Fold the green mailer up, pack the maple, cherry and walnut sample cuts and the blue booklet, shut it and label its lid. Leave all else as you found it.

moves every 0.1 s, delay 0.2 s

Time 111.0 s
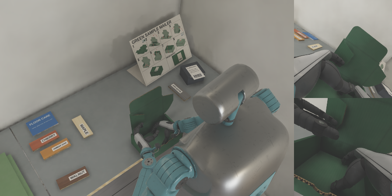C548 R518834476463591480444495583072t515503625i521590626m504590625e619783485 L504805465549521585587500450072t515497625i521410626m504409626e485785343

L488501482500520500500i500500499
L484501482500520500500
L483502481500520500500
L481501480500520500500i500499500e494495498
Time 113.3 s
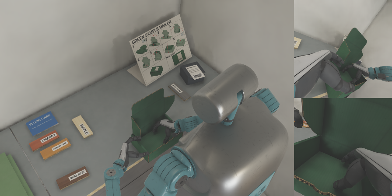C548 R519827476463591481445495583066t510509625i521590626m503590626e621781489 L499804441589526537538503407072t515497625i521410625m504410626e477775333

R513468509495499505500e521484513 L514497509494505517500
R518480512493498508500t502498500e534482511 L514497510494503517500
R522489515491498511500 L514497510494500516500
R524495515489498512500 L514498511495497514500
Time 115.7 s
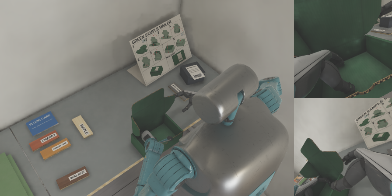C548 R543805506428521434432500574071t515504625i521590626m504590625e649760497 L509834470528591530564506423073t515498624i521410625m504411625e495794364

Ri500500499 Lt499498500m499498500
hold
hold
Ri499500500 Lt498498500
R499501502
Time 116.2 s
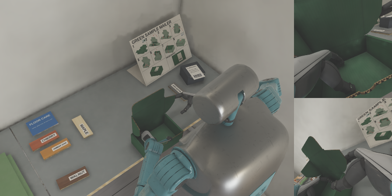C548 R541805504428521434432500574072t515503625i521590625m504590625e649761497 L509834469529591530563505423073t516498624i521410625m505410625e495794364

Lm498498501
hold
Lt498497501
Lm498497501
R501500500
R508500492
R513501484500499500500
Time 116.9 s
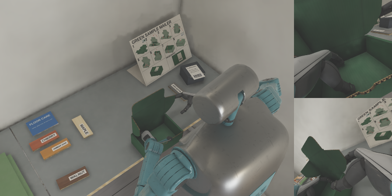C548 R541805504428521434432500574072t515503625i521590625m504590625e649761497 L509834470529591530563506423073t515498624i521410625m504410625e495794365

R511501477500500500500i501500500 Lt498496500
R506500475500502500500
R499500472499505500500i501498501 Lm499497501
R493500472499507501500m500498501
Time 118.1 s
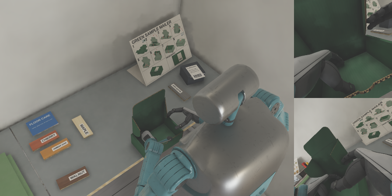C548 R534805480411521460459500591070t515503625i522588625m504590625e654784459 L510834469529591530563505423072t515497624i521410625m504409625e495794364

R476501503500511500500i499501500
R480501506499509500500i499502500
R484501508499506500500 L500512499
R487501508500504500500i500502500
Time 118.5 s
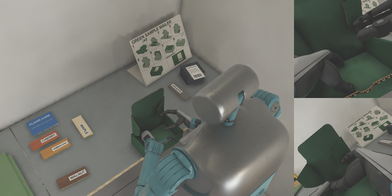C548 R523805480405520478478499597070t515503625i521587625m504590625e639794436 L510834469529591530563505423072t515497624i521410625m504410625e495794365

R492501506
R499500502500499500500m500501501
R510500497500494500500m500502501
R520500493500490500500
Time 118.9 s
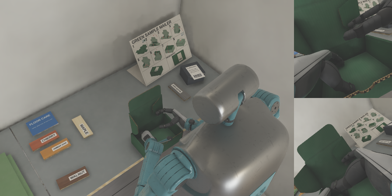C548 R518805483403520485484500599071t515503625i521590625m504589625e631796430 L510834470529591530563505423072t516497624i521410625m504409625e495794364

R524501495500486500500 Lt497496501m498497502
R523501499500484500500
R522500504499482500500i500501500m500499500
R521500507499480500500 Lt497497500
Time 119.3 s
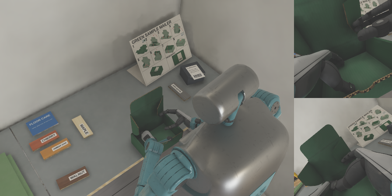C548 R525805480406521473472499596072t515503625i521589626m504591626e643793442 L510834469529591530563506423072t516496624i521410625m504409625e495794364

R521501511500479500500
R523501514500480500500e508448575
R525501516500481499500 Lm499496501
R526501515500482499500
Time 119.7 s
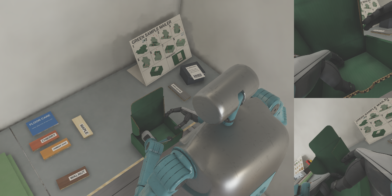C548 R535805481417520448447499585072t515503625i521590626m504590626e655778474 L510834470529591531563506423072t515497625i521410625m504410626e495794364

R528499509503488498500 Lm499496500
R530497501505494497500
R530495495506496497500 Lt496496499
R527495496506497497500
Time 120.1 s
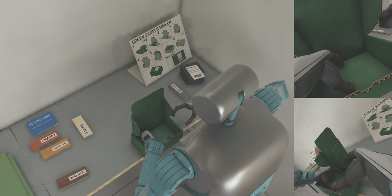C548 R547805486431522431429499571072t515503625i521590626m504590626e657759492 L509834470529591531564506423072t515497625i521410625m504410626e495794364

R516498498504498498500
Lt496497500
hold
hold
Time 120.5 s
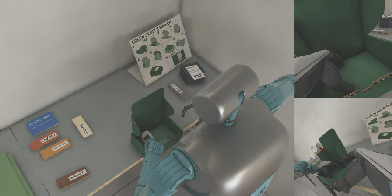C548 R558803484435531431427497568072t515503625i521590626m504590626e664750492 L510834470529591530564506423072t515496624i521410625m504409625e495794364

Lt496497501
hold
R498502504503502497500 L500498499m499497502
R496504507507505493500 L502478500499499501500e496498504
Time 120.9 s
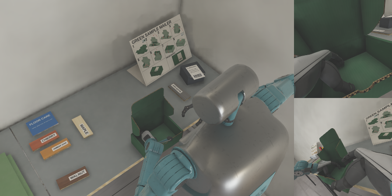C548 R558803483435531431426496568072t515503625i521590626m504590626e664750492 L510834470529591530564506423072t515496624i521410625m504409625e495794364

R495505508510507490500 L505459501t499499500m499499501
R495505508511507488500 L510452497t502502500m501503499
R494506509511507488500 L513457490501501499500t503503500
R493506510511507488500 L513465485502502497500
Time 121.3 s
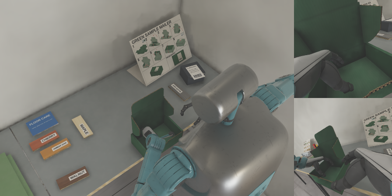C548 R556806487434545439431497572072t515503625i521590626m504590626e665750491 L511823469528591530564505424071t512494625i521410625m503406627e494793366

R491507511510507487500 L510476478504505493500
R490508512509507486500 L505486470506508490500
R489508512509506487500 L498493466507509489500
R489509512509506487500 L492497464507508489500e469472448
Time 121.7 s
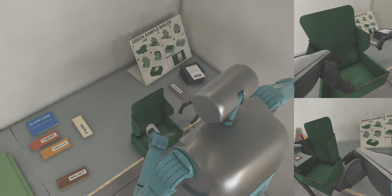C548 R553809491439565454438498578072t515503625i521590626m504590626e665753489 L516810462535588532561505421072t515496625i521410625m504409626e493793363

R490512510507505488500 L483498465506506490500e467464450
R490516506505504491500 L472500465504504492500
R489520500504502494500 L464502466503501494500
R489524495 L460503466503499496500
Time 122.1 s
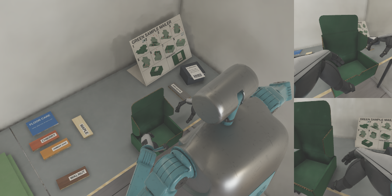C548 R549814496449579466444500583072t515503625i521590626m504590626e659759490 L512808447551578535553504415072t515497625i521410625m504409626e481782342

R489527493501501499500 L463508481501497498500
R490528492 L469515505497495501500
R492522494 L472521521495492503500
L474523525494491504500
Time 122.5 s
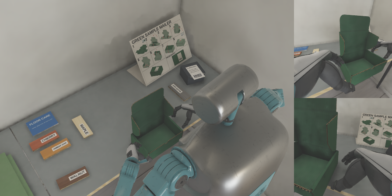C548 R544825494452582469445500584072t515503625i521590626m504590626e653769487 L496810437554575538555503417072t515497625i521410625m504409626e470763327

L479524523495492504500
L487523520496494504500
L497523516
L506523513499498501500
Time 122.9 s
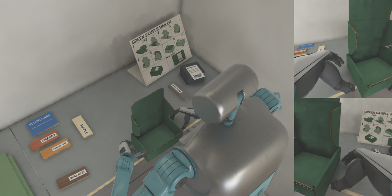C548 R543828493452582469446500584072t515503625i521590626m504590626e651773485 L486820447546581538564500423072t515497625i521410625m504409626e473773336

R499500499 L510518509
R496500497 L509509506
R494500495 L507502505
R493500495 L506500505
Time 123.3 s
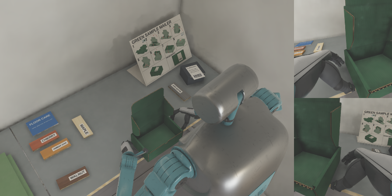C548 R543828493452582469446500584072t515503625i521590626m504590626e651773485 L488828452544582538566500425072t515497625i521410625m504409626e478780342

R493500502 L503499509
R492500512 L497500516
R488500525 L491500527500500500500t503500500
R484501535 L487500536e492504535
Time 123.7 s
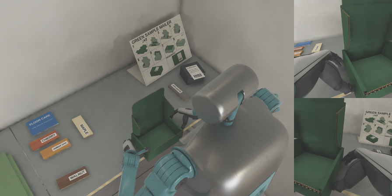C548 R540828493452582469445500584072t513503624i521590626m504590626e648774484 L489828455543582538566500425073t513497625i521410625m504409626e480783345

R482500541t503501500 L485499542t504499500e492503541
R481500542500499500500i501500500 L484499544e494502543
R481500542t504501500 L484499544t505500500i501501501e496501544
R482500542t504501500 L484499544e497498544
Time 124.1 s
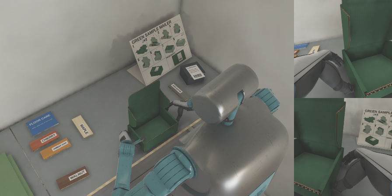C548 R534829508452582468445500584072t513503624i521591625m504590626e642772491 L484828470543582537566500425073t513497624i521409625m504409626e477784358

R481500542t504501500i501499500 L484499545t505500500e498495545
R481500542t504501500 L485499545501499500500e499492546
R481500542 L485499545i501502500
R481500541500500500500 L485499544t505499500
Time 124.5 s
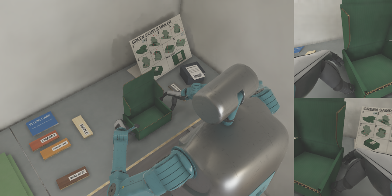C548 R527829526452582468445500583072t514503624i521591625m504590626e631767500 L476828488543582537566500425073t514497624i521409626m504409626e476783376

R483500537t505501500i501498500 L487499539
R486500529 L490499531t506499501
R496498521500500501500 L490497515
R508496517t505501501 L485495498
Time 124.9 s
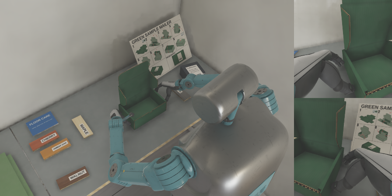C548 R521829543453582468445500583072t514503624i521591625m504590626e617761506 L470828504543582538566500425073t514497624i521410626m504409626e476778395

R515492513503500497500e509488507 L484491488498500504500t504498500
R516487508508499492500t498500500i500501500 L488486488494500509500t498500500i499499500
R513483504511499489500t497500500i499501500 L493482490491500513500t496500500
R512482502512499488500 L495481490491501514500
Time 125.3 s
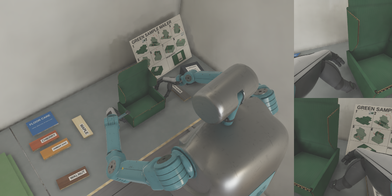C548 R524826550455584470444499583071t519504625i522589625m504590626e614759507 L465826503540584536566501425071t520496625i522411626m504409626e474775397

R511481503512500488500 L495482489491501515500
R511482503512500487500 L495483490491501514500
R511482503512499487500t499500500 L495482490491501514500
R511482503511498488500 L495482490491501514500
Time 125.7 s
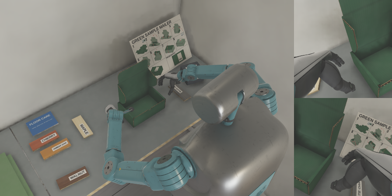C548 R529819551471594485443495582071t516504624i521590625m504590626e620751511 L462818499522595524565505424072t516496625i521410626m504409626e471773395

R511482503511499488500 L495482490491501514500
R511483502512499488500 L495483490490501514500
R508487502509499491500e501490503 L496487493492501511500e493490504
Re500494502 L498494497
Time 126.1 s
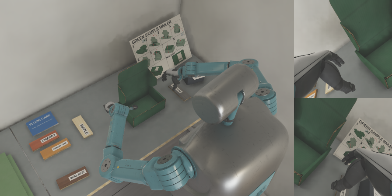C548 R535811553488599501440492580071t515504624i521590625m504590626e623746513 L459811494502599512562508422072t516496625i521410626m504409626e468770395

hold
hold
hold
hold
R500500499
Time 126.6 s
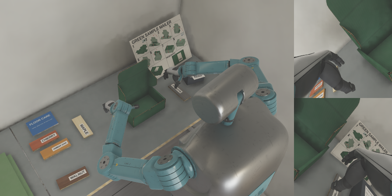C548 R537809554494600507439491579071t515504624i521590625m504590626e623744513 L457809492495600507561509421072t516496625i521410626m504409626e466767397

R500499498 L501500500
hold
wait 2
R507482499503500502500 L484488495499501500500t499505500i500495500m500496500
R514463498506500504500 L469475489499501499500t499511500i500489500m500490500
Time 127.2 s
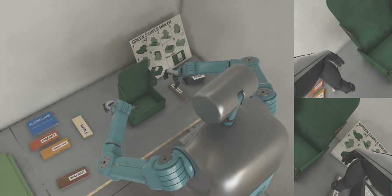C548 R537809553494600507439491579071t515504624i521590625m504590626e623744513 L458808492495600507561509421072t516496625i521410626m504409626e466767397

R517454498507500505500 L461468486499501499500t500514499i500486499m500486500
R517455497507500505500 L461470486498501499500t500510498i500491498m500489500
R517456498506500505500e528481496 L461471487498501498500i500496499
R516456498506500505500e527481495 L462470488
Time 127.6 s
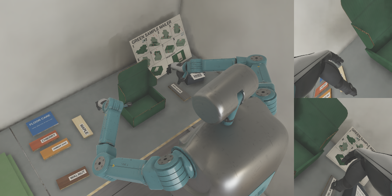C548 R541797553489599513440483578071t515504624i521590625m504590626e632740513 L447800489496600506560507421093t515507625i521398625m504399626e461763394

R516456497506500505500e525483494 L461469487499500499500
R517456497506500505500 L461470487498501499500
R517455498507500505500 L461470487498501499500
R517456498507500505500 L462470487498501499500
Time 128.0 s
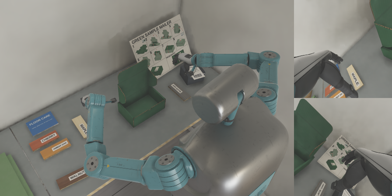C548 R548778552482596523442471576071t515504624i521590625m504590626e643732511 L431788483498600504560504420096t515512623i521395624m504394626e455754391

R516456497506500505500 L462470487
R516456498506500505500 L464472488499500499500
R516456498506500505500 L477482493499500499500
R516459498506500505500
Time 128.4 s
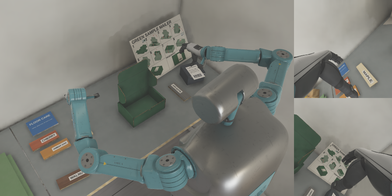C548 R555759551475591532444459572071t515504624i521590625m504590626e653727506 L415775478499600501558501419096t515512623i521394624m504394626e451745391

R510474498504500503500 L500499500
hold
hold
R500501501
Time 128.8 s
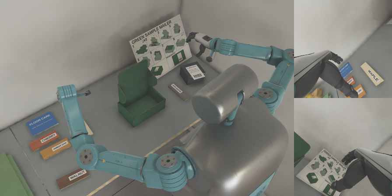C548 R561742550469587539447450569071t515504624i521590625m504590626e660723502 L409770476500600500558500419096t515512623i521394624m504394626e451742393

B501501500
B507505500
R499500500 B518513499
B531521498
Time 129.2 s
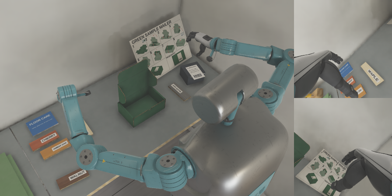C548 R560742550469587540447450569071t515504624i521590625m504590626e660723502 L409770476500600500558500419096t515512623i521394624m504394626e451742392

B540528498
B545532498
B545532497
B541529497
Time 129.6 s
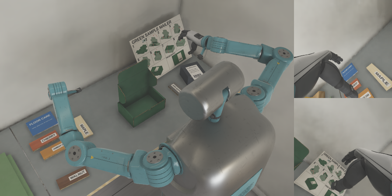C548 R547742555470587540447450569071t515504624i521590625m504590626e646723506 L396770481500600500558500419096t515512623i521394624m504394626e437742397

B533523498
B522515499
hold
hold
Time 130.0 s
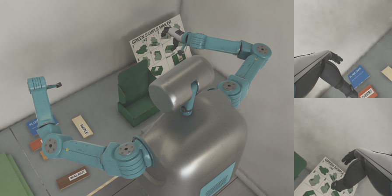C548 R527743562470587540448450569071t515504624i521590625m504590626e626723512 L375771489501600500557500418096t515512623i521394624m504394626e416742405

hold
hold
hold
hold
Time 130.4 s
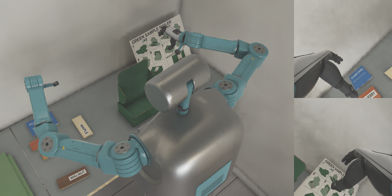C548 R526742562470587540448450569071t515504624i521590625m504590626e624723513 L374770490500600500557500418096t515512623i521394624m504394626e414742406

hold
hold
hold
hold
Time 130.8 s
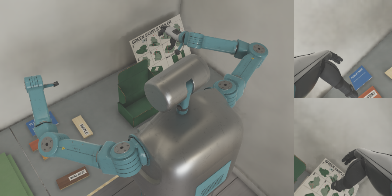C548 R525742562470587540448450569071t515504624i521590625m504590626e624723513 L373770490500600500557500418096t515512623i521394624m504394626e414742406

hold
R500501500 L500501500
R500506500e499508501 L500506500e501509502
R499512500e499517501 L500513500e501517503
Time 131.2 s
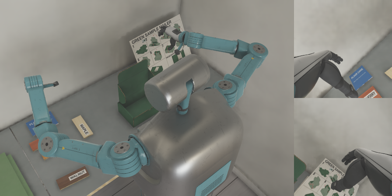C548 R525742562470587540448450569071t515504624i521590625m504590626e624723513 L373770490500600500557500418096t515512623i521394624m504394626e414742406

R499518501e499522502 L500519501e500523503
R500522501e499523502 L500522501e499526503
R500525501e500524501 L500526500e499529502
R500523500e500523502 L500523500e498526502
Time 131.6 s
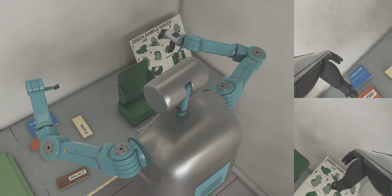C548 R525748562470587540448450569071t515504624i521590625m504590626e624729513 L373777490500600500557500418096t515512623i521394624m504394626e414748406

R500520500e500522502 L500520500e498524502
R500519500e500520502 L500519500e497523502
R500518501e499519502 L500518500e497523502
R500519501e500520502 L500520500e497523502
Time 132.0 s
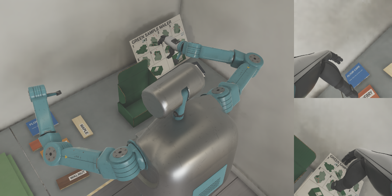C548 R525758562470587540448450569071t515504624i521590625m504590626e624739513 L373786490500600500557500418096t515512623i521394624m504394626e413759407

R500519500499500500500e500519502 L500518500e497522502
R500518500e500518502 L500518500e497522502
R500518500e500518502 L500518500499500499500e496522502
R500521500e500520502 L500521500e496525502
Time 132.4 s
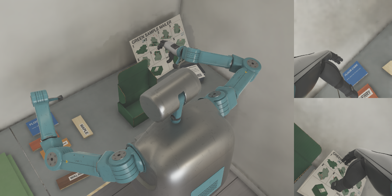C548 R525766563470587539448451570071t515504624i521590625m504590626e624747514 L373794490500600500557500418096t515512623i521394624m504394626e412769407

R500522500e500521502 L499522500500500500500e496527501
R500522500e500521502 L500522500e496527500
R500522500e500520502 L500522500e496527501
R500521500e500520502 L500521500e496527502
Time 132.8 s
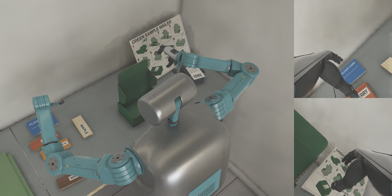C548 R525775563470587539448451570071t515504624i521590625m504590626e624755515 L373803490501600500557499418096t515512623i521394624m504394626e411780408

R500521500e501519501 L500522500e496527502
R500521500e501518501 L500521500e496526501
R500520500e501516501 L500520500e496526502
R500518499e501515501 L500518500e496526502
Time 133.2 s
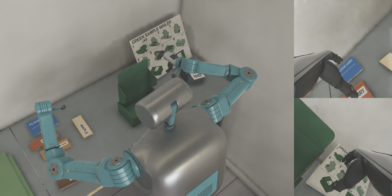C548 R525784563470587539448451570071t515504624i521590625m504590626e624764515 L373812490501600500557499418096t515512623i521394624m504394626e409791408

R501515499e501515501 L501515499e496525503
R501510499501500500500e501511500 L500509500e496519503
L500503500e498510502
Le500503501
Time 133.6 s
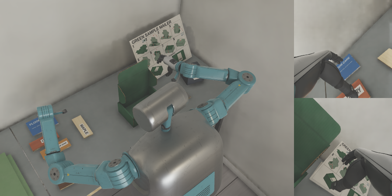C548 R525791562470587539448451570071t515504624i521590625m504590626e625770516 L373819490501600500557499418096t515512623i521394624m504394626e408802409

L501500499500500500500
hold
hold
R500501500 L485506510
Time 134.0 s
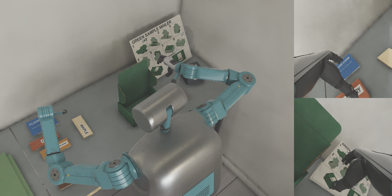C548 R525791562470587540448450569071t515504624i521590625m504590626e625772516 L373819490500600500557500418096t515512623i521394624m504394626e407805409

L470511519500500501500
L463513524
L466512522501499501500
L479507514
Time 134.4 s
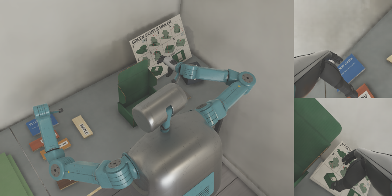C548 R525791562470587540448450569071t515504624i521590625m504590626e625772516 L365822495500600500557499418096t515512623i521394624m504394626e407803414

L492503505
L498501500500500501500
hold
hold
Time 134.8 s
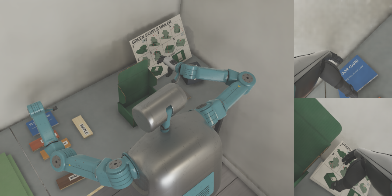C548 R525791562470587540448450569071t515504624i521590625m504590626e625772516 L358825500500600500558500419096t515512623i521394624m504394626e408798422

hold
Lt500503499i500496498m500498499
Lt500511495i500487493m500492495
Lt500518490i500481488m500488492
Lt501519486i500482486m500481486
Lt501514489m500487490
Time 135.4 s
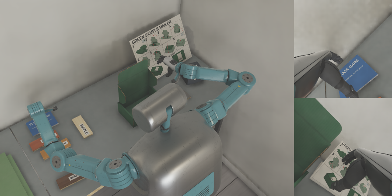C548 R525791562470587540448450569071t515504624i521590625m504590626e625772516 L358825499500600500558500419096t515516622i521390622m504391624e408798421

Lt501507493i500494494m500490492
Lt499503496m500495495
hold
Lt499498502i500502502m500503503
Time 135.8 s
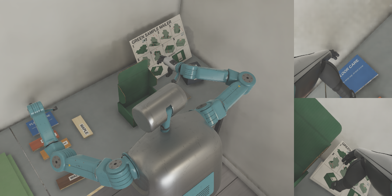C548 R525791562470587540448450569071t515504624i521590625m504590626e625772516 L358825499500600500558500419096t516535608i521372608m504373611e408798421

L500505501t500492507i500508507m500509508
L499509501t500488509i500512509m500511509
L499512501t500489508i500512509m500512509
L499512501t500492505i500512508m500511507
